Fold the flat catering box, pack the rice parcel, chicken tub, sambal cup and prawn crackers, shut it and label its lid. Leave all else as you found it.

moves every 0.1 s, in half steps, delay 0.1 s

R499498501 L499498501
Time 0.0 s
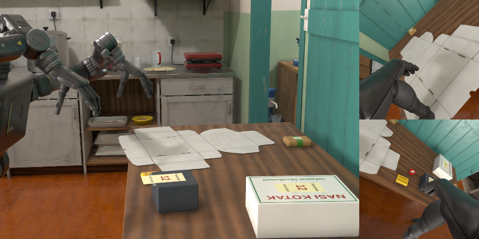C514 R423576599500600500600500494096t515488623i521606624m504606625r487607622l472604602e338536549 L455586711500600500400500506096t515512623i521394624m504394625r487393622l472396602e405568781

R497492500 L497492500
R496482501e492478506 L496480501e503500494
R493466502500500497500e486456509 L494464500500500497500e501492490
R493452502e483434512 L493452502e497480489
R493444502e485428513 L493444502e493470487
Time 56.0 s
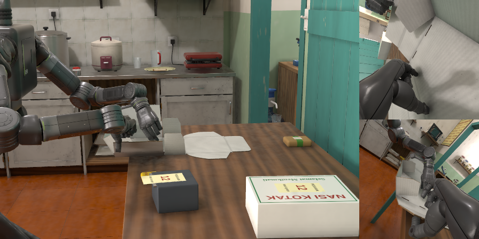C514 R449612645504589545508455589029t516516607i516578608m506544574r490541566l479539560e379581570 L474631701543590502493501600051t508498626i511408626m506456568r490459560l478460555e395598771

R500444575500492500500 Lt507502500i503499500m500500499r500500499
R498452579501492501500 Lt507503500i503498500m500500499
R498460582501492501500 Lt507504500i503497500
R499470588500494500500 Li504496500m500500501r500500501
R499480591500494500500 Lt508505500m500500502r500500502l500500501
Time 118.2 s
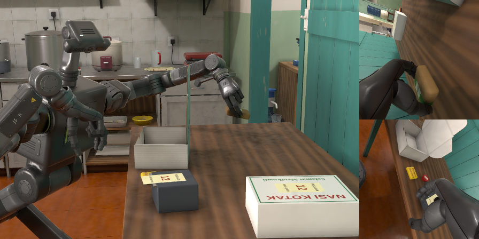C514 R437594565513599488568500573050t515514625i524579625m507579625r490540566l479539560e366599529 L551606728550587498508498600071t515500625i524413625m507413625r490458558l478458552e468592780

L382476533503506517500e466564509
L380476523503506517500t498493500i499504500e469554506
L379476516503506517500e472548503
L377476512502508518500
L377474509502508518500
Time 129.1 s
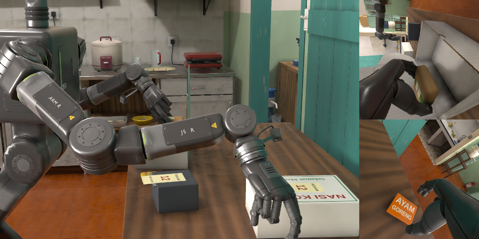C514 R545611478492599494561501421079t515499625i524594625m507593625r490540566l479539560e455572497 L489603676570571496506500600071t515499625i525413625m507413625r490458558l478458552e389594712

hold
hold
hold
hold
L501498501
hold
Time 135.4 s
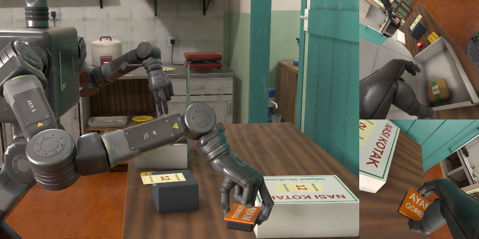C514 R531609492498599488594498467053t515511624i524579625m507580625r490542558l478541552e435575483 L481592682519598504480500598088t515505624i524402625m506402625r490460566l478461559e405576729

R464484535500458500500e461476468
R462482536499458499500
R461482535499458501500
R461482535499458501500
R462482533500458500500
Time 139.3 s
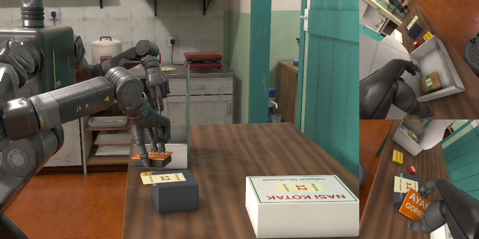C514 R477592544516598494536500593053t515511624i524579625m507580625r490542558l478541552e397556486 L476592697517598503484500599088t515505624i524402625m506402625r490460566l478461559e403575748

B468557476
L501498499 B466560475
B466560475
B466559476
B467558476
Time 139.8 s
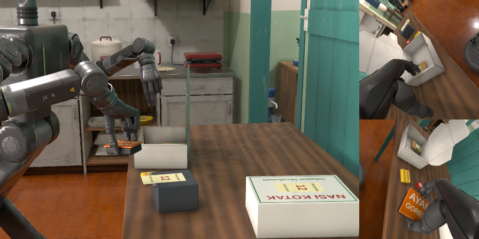C514 R456592569516598492544500590053t515511624i524579625m507580625r490542558l478541552e372556519 L469592722518598502493500600088t515505624i524402625m506402625r490460566l478461559e402574779

B470553478
B474546481
B478539484
B482531487
B487522491
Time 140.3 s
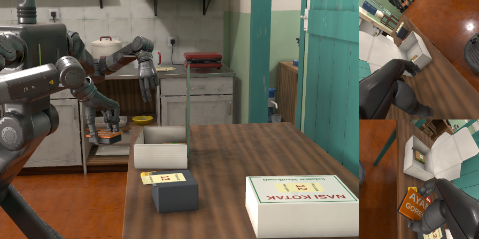C514 R443592589515598491550500587053t515511624i524579625m507580625r490542558l478541552e357556542 L466592741518598500499500600088t515505624i524402625m506402625r490460566l478461559e402574800

B493512495
hold
hold
hold
hold
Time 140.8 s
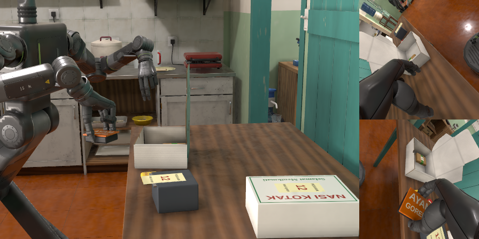C514 R441592592515598491551500586053t515511624i524579625m507580625r490542558l478541552e353556549 L466592743518598500501500600088t515505624i524402625m506402625r490460566l478461559e403574806

hold
hold
hold
hold
hold
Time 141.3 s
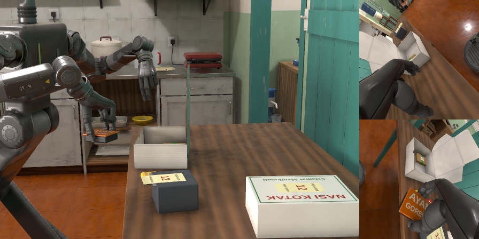C514 R441592592515598491551500586053t515511624i524579625m507580625r490542558l478541552e353556549 L465592744518598500501500600088t515505624i524402625m506402625r490460566l478461559e402575806

R529504531501492501500
R555510564500484503500
R573514585500480503500
R573514585500480503500
R572514584501480501500
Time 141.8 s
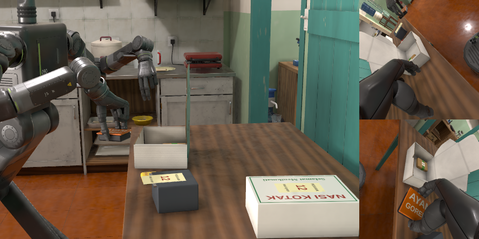C514 R451594604514599493542500591053t515511624i524579625m507580625r490542558l478541552e367566553 L465592744518598500501500600088t515505624i524402625m506402625r490460566l478461559e402575806

R569514584501480501500
R569514584500480503500
R571514582500480503500
R569512581501482501500
R569512581501482501500
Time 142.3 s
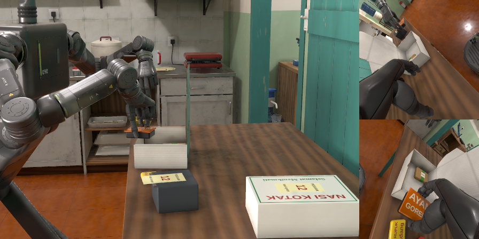C514 R470598627512599496524501597053t515511624i524579625m507580625r490542558l478541552e398575569 L466592744517598500501500600088t515505624i524402625m506402625r490460566l478461559e402574806

R568512582501480501500
R569514581501480501500
R568514580501480501500
R563512575501482501500
R540506550501488501500
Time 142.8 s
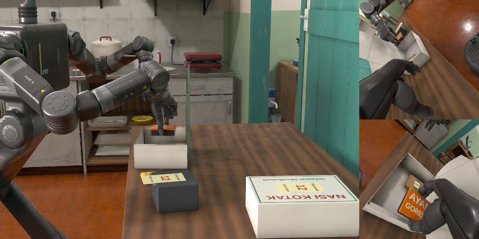C514 R486602645510599499509500600053t515511624i524579625m507580625r490542558l478541552e415574585 L466592744517598500501500600088t515505624i524402625m506402625r490460566l478461559e402574806

hold
hold
hold
hold
hold
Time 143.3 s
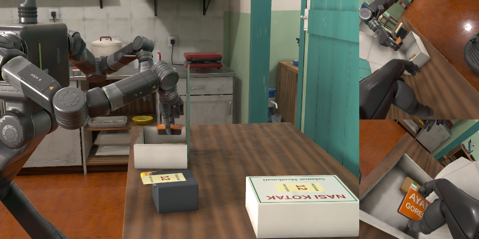C514 R489603650510599499506500600053t515511624i524579625m507580625r490542558l478541552e420572592 L466592744517598500501500600088t515505624i524402625m506402625r490460566l478461559e402574806

hold
hold
hold
R500528497
R504558499
R507580501
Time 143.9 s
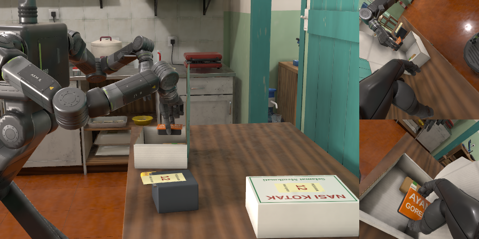C514 R490604650510599499506500600053t515511624i524579625m507580625r490542558l478541552e420573592 L466592744517598500501500600088t515505624i524402625m506402625r490460566l478461559e402574806

R510576501
R507570501
R504564499
R500554500
R500542500
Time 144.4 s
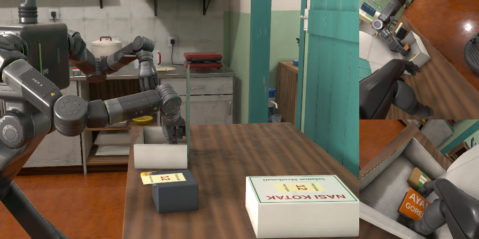C514 R492623650510600499506500600053t515511624i524579625m507580625r490542558l478541552e418579597 L466592744517598500501500600088t515505624i524402625m506402625r490460566l478461559e402574806

R499522499
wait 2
Rt501505500i500497500m499497500
Rt500502500i500499500m500499500
Rt500499500i500501500m500501500
Rt500499500i500501500m500501500
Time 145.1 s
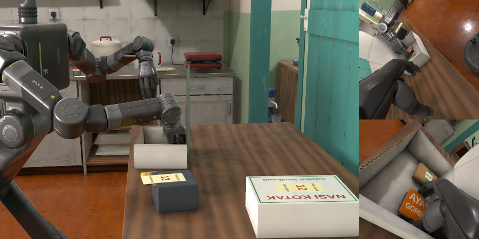C514 R492629650510599499506500600054t515510624i524580625m507580625r490542558l478541552e418581598 L466592744517598500501500600088t515505624i524402625m506402625r490460566l478461559e402574806

Rt500498500i500502500m500502500
Rt500497500i500503500m500503500
Rt500494500i500507500m500507500r500500501l500499501
Rt500493500i500507500m500507500r500498503l500499504
Rt500493500r500499506
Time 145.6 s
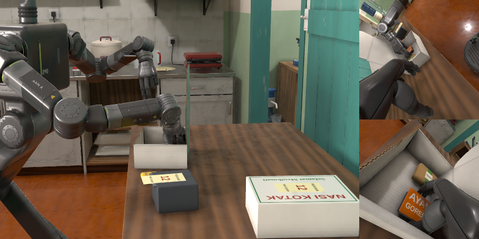C514 R492629650510599499506500600064t515507624i524585625m507585625r490542558l478541553e418581598 L466592744517598500501500600088t515505624i524402625m506402625r490460566l478461559e402574806

hold
Rr500500504l500500502
hold
Rr500500502l500500502
R499496499t501499500r500500502
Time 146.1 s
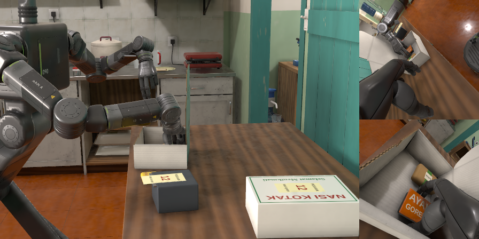C514 R492629650510599499506500600071t515502625i524588625m507589625r490540564l478540557e418581598 L466592744517598500501500600088t515505624i524402625m506402625r490460566l478461559e402574806

Rl501500501
R499494499
R497486497t500500499l501499501e503492491
R493452499e503482480
R489416497
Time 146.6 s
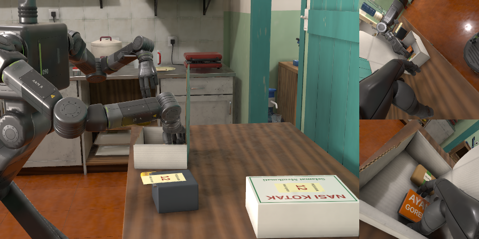C514 R492627650510599499506500600070t516503624i524588625m507589625r490540566l479540559e418581597 L466592744517598500501500600088t515505624i524402625m506402625r490460566l478461559e402574806

R484392496t500499500
R477396486500502500500
R461422460500508500500t500501500
R442458427500514500500t500502500
R435488403501520501500
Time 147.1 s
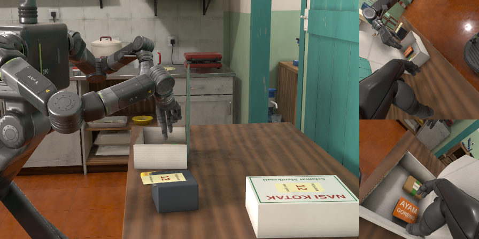C514 R486605646511599499509500600070t515503624i524589625m507589625r490540566l479539559e417575589 L466592744517598500501500600088t515505624i524402625m506402625r490460566l478461559e402574806

R440500395501524501500
R457508389500528500500
R476510384500534500500
R495514384499538501500
R511514385500540503500
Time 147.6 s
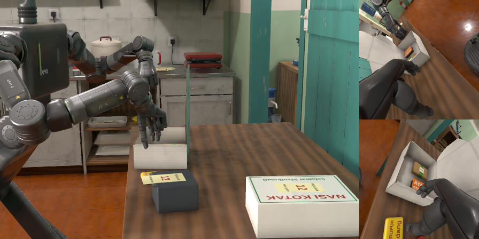C514 R475606619510599497533500595070t515504624i524589625m507589625r490540566l479539559e398577570 L466592744517598500501500600088t515505624i524402625m506402625r490460566l478461559e402575806

R524516395500542500500e470486474
R535516406500542500500
R557514433500542500500
R579512462500540500500
R598510503499534499500
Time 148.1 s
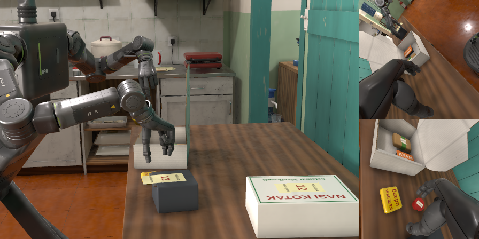C514 R484610597508600494563500577070t515504624i524589625m507589625r490540566l479539559e392575565 L466592744518598500501500600088t515505624i524402625m506402625r490460566l478461559e402574806

R601506528499526499500
R570500531499516499500
R529498517
R503498503
hold
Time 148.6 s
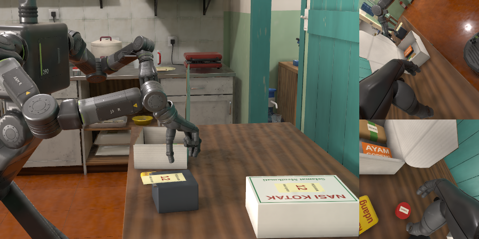C514 R500611600506600492575500566069t515504624i524589625m507589625r490540566l479539559e405574574 L466593744517598500501500600088t515505624i524402625m506402625r490460566l478461559e402574806

hold
R500528500t500505501i500498500m500499500
R500556500t500509500i499496500m500496499r500500497l500500498
R499570499t500503500i500499500m500499500r500500499l500500501
R499560499t499499500m500499500r500500501l500500501
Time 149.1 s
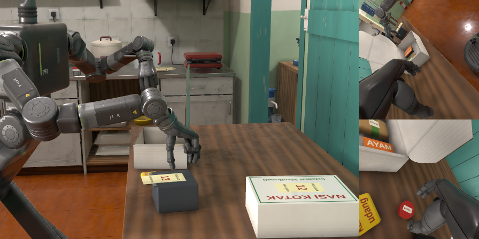C514 R500620600507599492575500566060t516510624i523586625m507586625r490540565l478539558e404577576 L466592744517598500501500600088t515505624i524402625m506402625r490460566l478461559e402574806

R499552499i500501500r500500501
R497546500r500500501
R500530500t500499500
hold
hold
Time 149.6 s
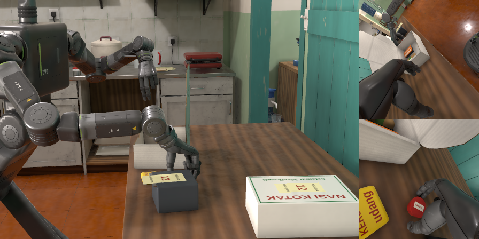C514 R500629600507599492575500566065t515507624i524587625m507587625r490540566l478539560e404580578 L466592744517598500501500600088t515505624i524402625m506402625r490460566l478461559e402574806

hold
Rt500503500i500497500m500497500
Rt500508500i500491500m500492500
Rt500512500i500488500m500488500
Rt500511500i500488500m500488500
Rt500510500i500488500m500488500
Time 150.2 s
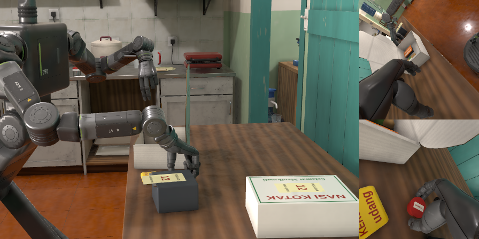C514 R500629600507599492575500566046t515516625i524577625m506577625r490540566l478539560e404580578 L466592744517598500501500600088t515505624i524402625m506402625r490460566l478461559e402574806

Rt500509500i500495500m500495500
Rt500500499i500500499m500500499
Rt501504499i500499499m500499499r500500498l501500499
Rt501505499i499497500m500497499r500500497l501500497
Rt501507499i499496500
